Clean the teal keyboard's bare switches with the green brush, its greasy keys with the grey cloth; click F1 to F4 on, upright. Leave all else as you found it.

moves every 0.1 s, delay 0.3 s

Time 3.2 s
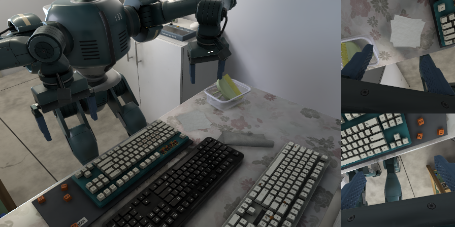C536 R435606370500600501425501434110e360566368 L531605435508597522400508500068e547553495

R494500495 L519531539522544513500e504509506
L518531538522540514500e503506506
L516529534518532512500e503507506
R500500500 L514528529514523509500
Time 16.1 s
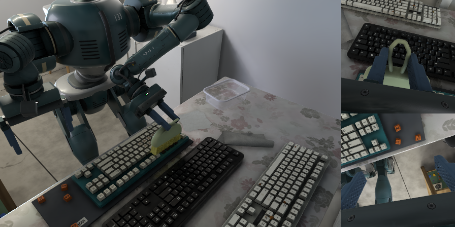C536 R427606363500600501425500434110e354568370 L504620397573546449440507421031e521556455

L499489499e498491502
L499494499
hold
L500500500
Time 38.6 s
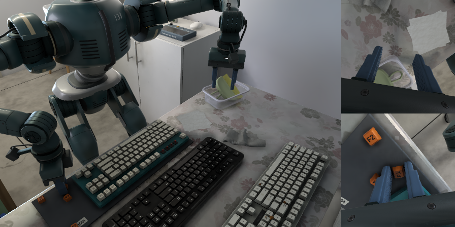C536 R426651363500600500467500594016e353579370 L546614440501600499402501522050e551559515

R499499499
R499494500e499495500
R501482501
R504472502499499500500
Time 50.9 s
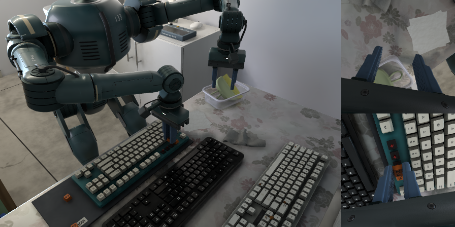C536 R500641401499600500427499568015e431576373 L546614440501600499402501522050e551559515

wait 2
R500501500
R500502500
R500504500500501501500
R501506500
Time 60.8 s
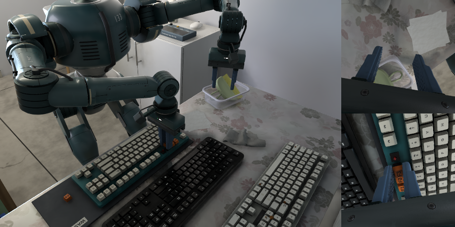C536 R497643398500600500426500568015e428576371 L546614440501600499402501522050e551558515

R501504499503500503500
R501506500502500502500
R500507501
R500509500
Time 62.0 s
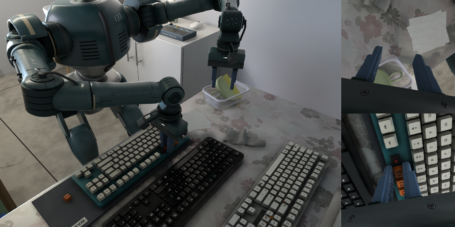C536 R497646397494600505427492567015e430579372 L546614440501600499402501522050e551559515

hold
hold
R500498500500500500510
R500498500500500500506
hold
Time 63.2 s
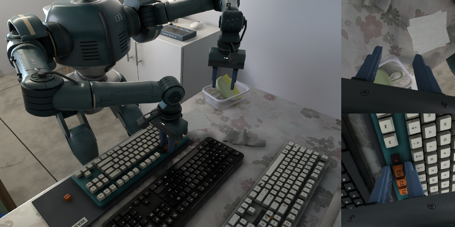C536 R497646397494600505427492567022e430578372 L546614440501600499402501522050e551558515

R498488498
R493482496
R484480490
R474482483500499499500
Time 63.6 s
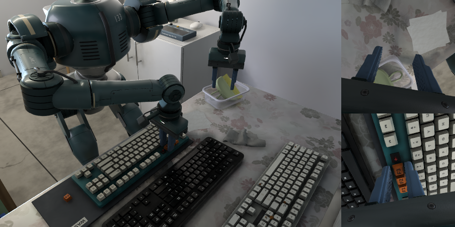C536 R497643397494600505427492567022e429577372 L546614440501600499402501522050e551558515

R463488476499498499500
R454494470499497499500
R449498467499497499500
R447500466499498499500e442496489
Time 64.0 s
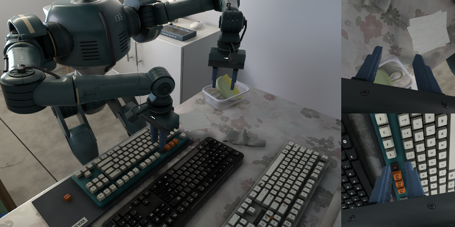C536 R487636391495600504426494566022e418573366 L546614440501600499402501522050e551559515

R446500465499498499500
R445500465499497499500
R445500465499497499500
R447500465499497499500
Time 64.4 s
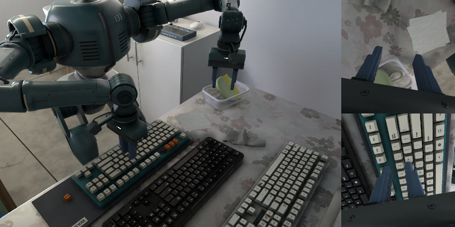C536 R468635378497600503423496564022e400573362 L546614440501600499402501522050e551559515

R450501467499498499500
R454504470499498500500
R463508476499498500500
R475512483
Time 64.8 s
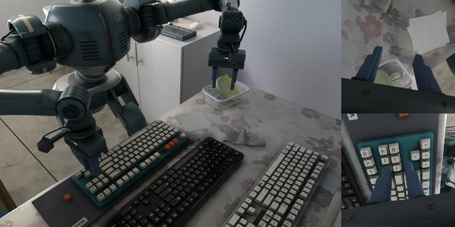C536 R443635362500600501420499561022e368574364 L546614440501600499402501522050e551559515

R486513491
R494510496
R499506499499500500500
hold
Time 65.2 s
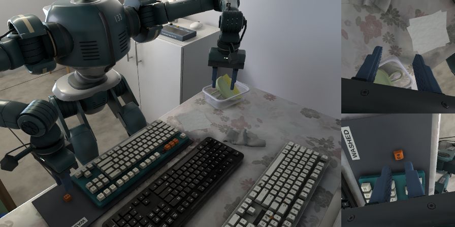C536 R431640354500600501419500559022e358576368 L546614440501600499402501522050e551559515

hold
R500500500
hold
R500502500
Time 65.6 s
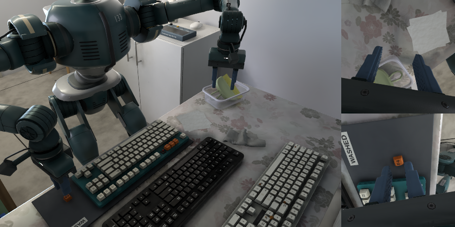C536 R431641354500600500419500559022e358577368 L546614440501600499402501522050e551559515

R500506500
R499511499
R499517499501499500500e502502498
R499519499e503502499
R500517500e502502499
R500512500
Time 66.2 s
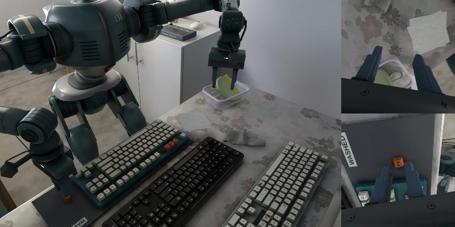C536 R431644354500600500419500559022e358577368 L546614440501600499402501522050e551559515

R500508500
R500504500500500500478
hold
hold
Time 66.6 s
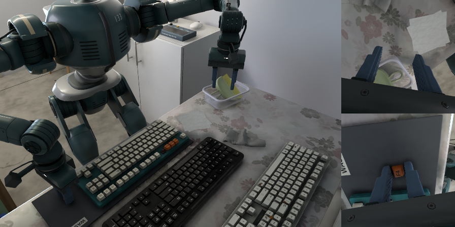C536 R431651354500600501419500558022e359578367 L546614440501600499402501522050e551558515

hold
R501500500
R501495500
R501486500
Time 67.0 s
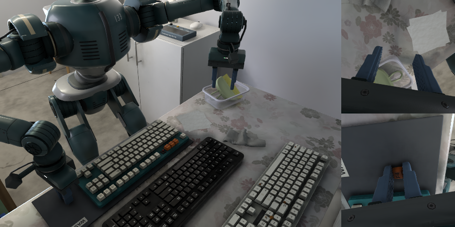C536 R430651354500600501419499558016e359578367 L546614440501600499402501522050e551558515

R501476501
R507471505
R517472511500501500500
R530479519500502500500
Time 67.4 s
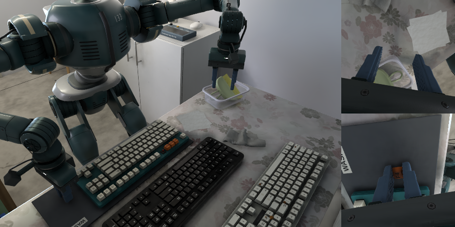C536 R431646354500600501419500558016e358577368 L546614440501600499402501522050e551558515

R542488526500502500500
R550495532500503500500e549492487
R555499534500503500500e557493489
R556500535500503500500
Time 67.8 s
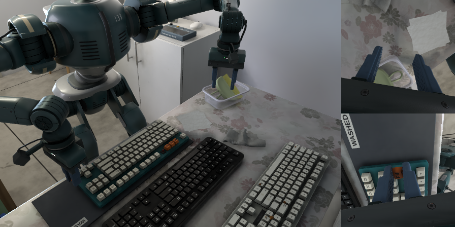C536 R440637359500600500420500560016e363575366 L546614440501600499402501522050e551558515

R556500536500503500500
R556501536500503499500
R556500535500503499500
R553502533500503499500
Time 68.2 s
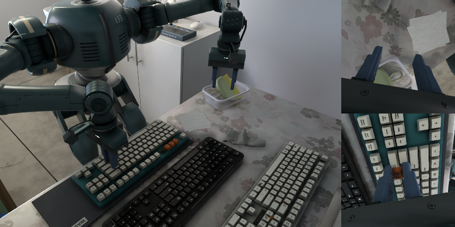C536 R465636376499600500423499564016e393573361 L546614440501600499402501522050e551559515

R547505530500503500500
R535509523
R523512514500501499500
R512513506
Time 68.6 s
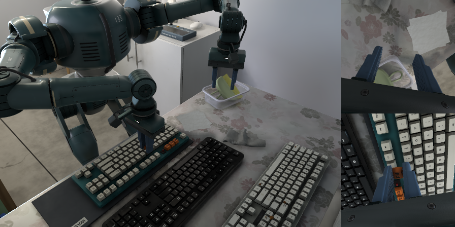C536 R487638390499600500426499567016e417574366 L546614440501600499402501522050e551559515

R504510502
R500506501
R499503500
R500501499
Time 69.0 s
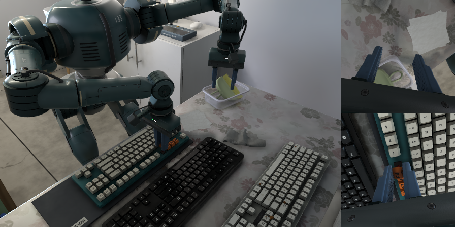C536 R494642394500600500426500568016e424576369 L546614440501600499402501522050e551559515

hold
hold
R500500500498500498500
R500501500496500496500
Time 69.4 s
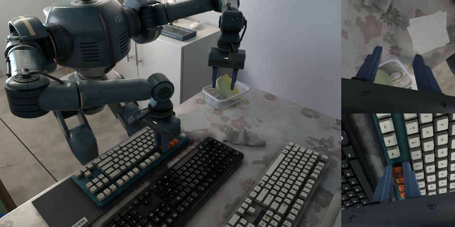C536 R494643394500600500426500568016e424577369 L546614440501600499402501522050e551559515

R500501500494501494500
R501502500493501493500
R501504500494500494500
R500506499497500497500
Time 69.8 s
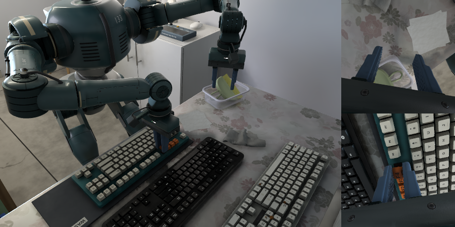C536 R494643394505600495427507568016e422576368 L546614440501600499402501522050e551559515

R500507499
R500508500
R500509500
R500510500
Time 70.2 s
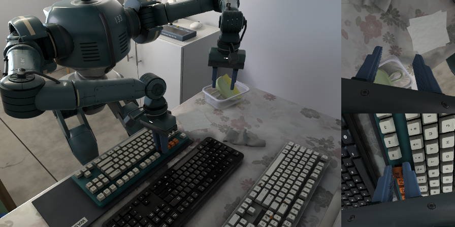C536 R494645394511599490428515568016e421577368 L546614440501600499402501522050e551559515

R500511500
R500512500
R500510500
R500506500
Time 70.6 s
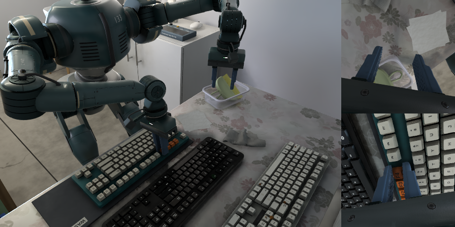C536 R494646394511599490428515567016e421578368 L546613440501600499402501522050e551559515

R500503500
R500500500
R500499500
hold
hold
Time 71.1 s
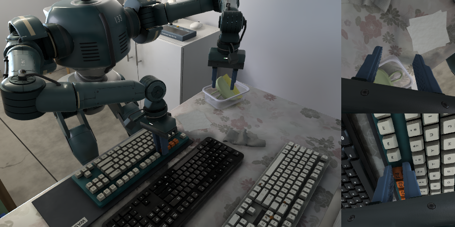C536 R494646394511599490428515568016e421578368 L546614440501600499402501522050e551559515

R500499500
hold
R499500500
R499501500
R500502500
R501503500
R501503500
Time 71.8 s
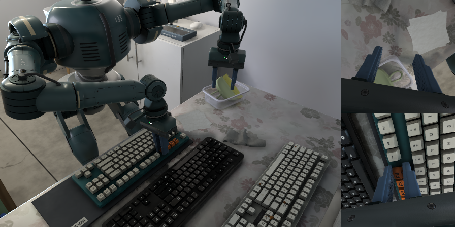C536 R494646394511599490428515567016e421577368 L546614440501600499402501522050e551559515

R500503500
R500504500
R499506500
R499511500
R500515500
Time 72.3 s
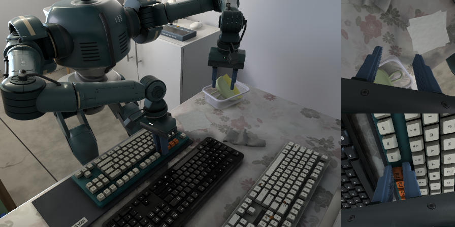C536 R494647394511599490428515567016e421578368 L546614440501600499402501522050e551559515

R500516500
R499515500
R499507500
R500499500
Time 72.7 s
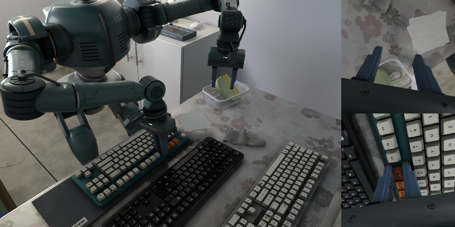C536 R494647394512599489428516567016e421578368 L545613440501600499402501522050e551559515

R500498500
hold
hold
hold
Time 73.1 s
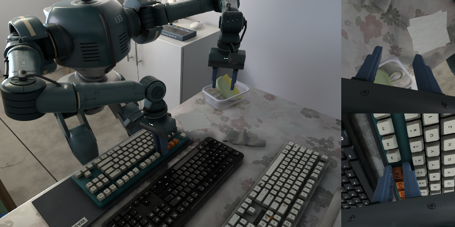C536 R494647394510599490428515567016e422578368 L546614440501600499402501522050e551559515

R500500500
hold
hold
hold
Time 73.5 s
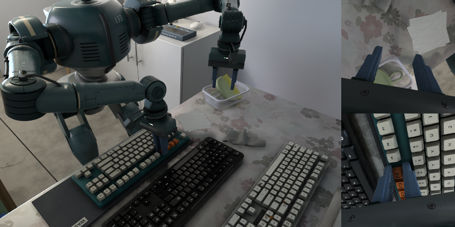C536 R494647394511599490428515567016e421578368 L546614440501600499402501522050e551559515

R500500500500500500510
R500500500500500500506
hold
R499496500
R499491500
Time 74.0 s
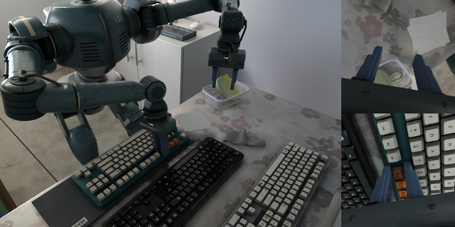C536 R494647394511599490428515567023e421578368 L546614440501600499402501522050e551559515

R498482500
R496476500500500500528
R488470497
R477467494
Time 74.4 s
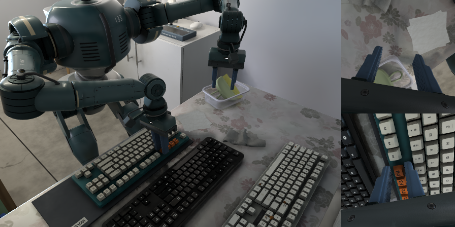C536 R494644394511599490428515567022e421577368 L546614440501600499402501522050e551559515

R464468491
R454470489
R447472487
R445473486
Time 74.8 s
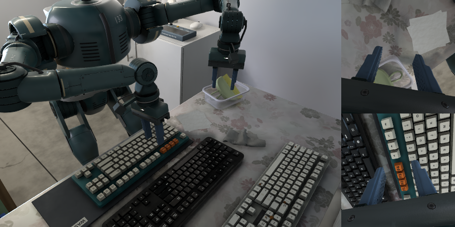C536 R487631392511599490428515567046e415571366 L546614440501600499402501522050e551559515

R450476487
R457480489
R469486492e466494504
R480491495e479495504
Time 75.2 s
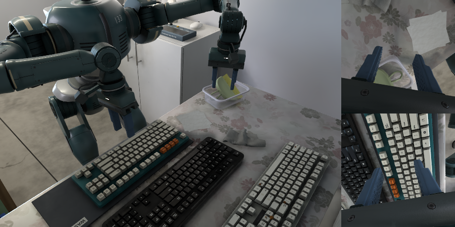C536 R465619387511599490428515567050e393566362 L546614440501600499402501522050e551559515

R490496498
hold
hold
hold
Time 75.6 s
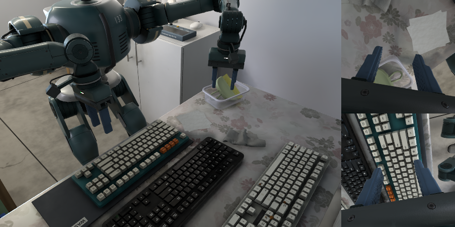C536 R454614384511599490428515567050e378564363 L546614440501600499402501522050e551559515

hold
hold
hold
hold
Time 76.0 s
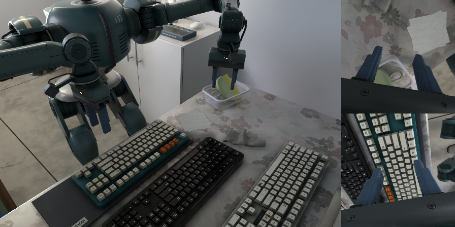C536 R454614384511599490428515568050e377565363 L546614440501600499402501522050e551559515

hold
hold
hold
hold
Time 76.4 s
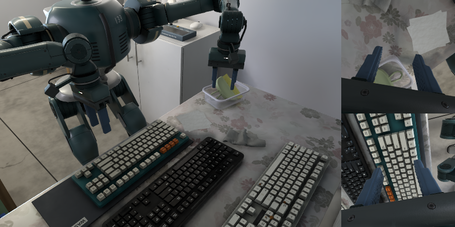C536 R454614384511599490428515568050e377565363 L546614440501600499402501522050e551559515

done
